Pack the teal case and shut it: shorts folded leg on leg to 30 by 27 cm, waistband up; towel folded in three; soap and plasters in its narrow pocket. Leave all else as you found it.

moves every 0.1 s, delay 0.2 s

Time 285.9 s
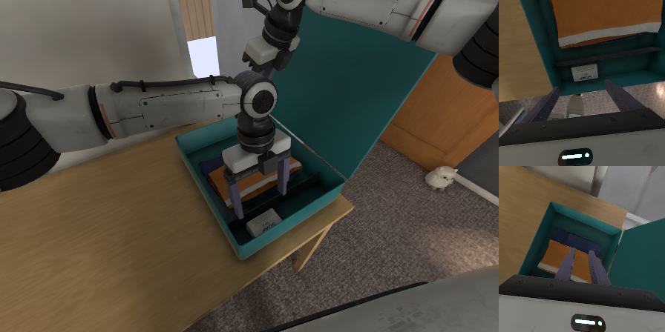C549 R503576381473593526570500571032e577519314 L507607314509599488586499552112e435532288 E486549

L484491496503502501500
L481491496503502501500
L480491495502502502500
L478492493502502502500e481488494
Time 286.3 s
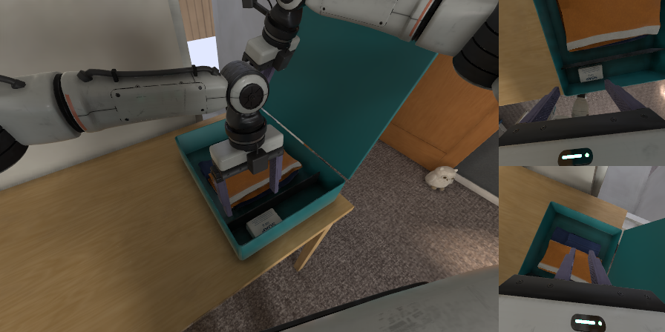C549 R503576381473593526570500571032e577519314 L501602313506600492587499549112e429528286 E486549

L477492493503502502500
L475493492503502502500
L473494491502502502500
L471494491502502501500
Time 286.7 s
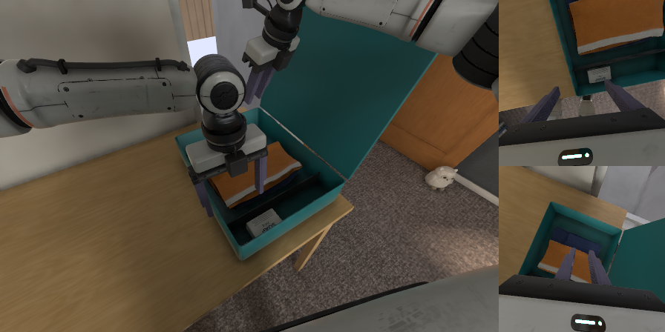C549 R503576381473593526570500571032e577520314 L491599310503600497589499546112e420524284 E486549

L469494491502502501500
L468494490503502502500
L467494489503502502500
L465495488502502502500e471493479
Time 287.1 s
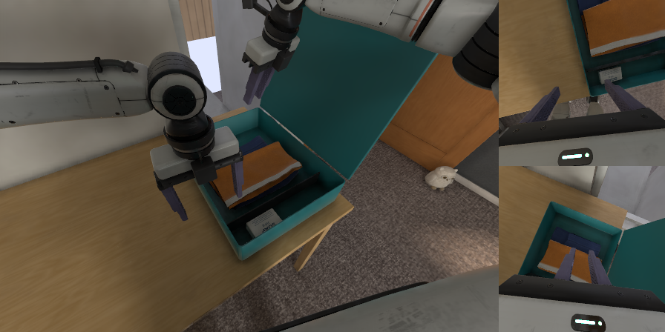C549 R503576381473593526570500571032e577520314 L478596306502600501590498543112e407522278 E486549

L463496487502502502500
L461496486502502502500
L459496486502502502500
L458497486503502502500
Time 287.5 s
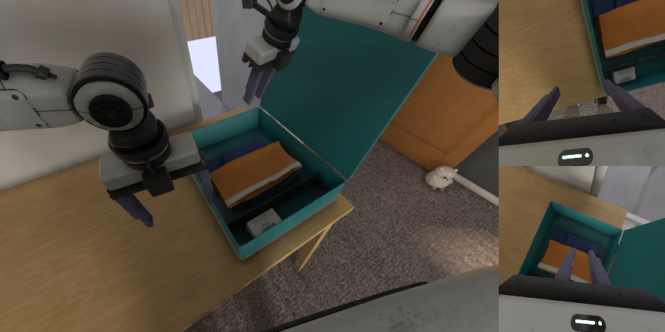C549 R503576381473593526570500571032e577520314 L462593301499600506591498540112e394519269 E486549

L457498485503501502500
L455498484502501502500e472501457
L454498483502502502500
L453498483503502502500
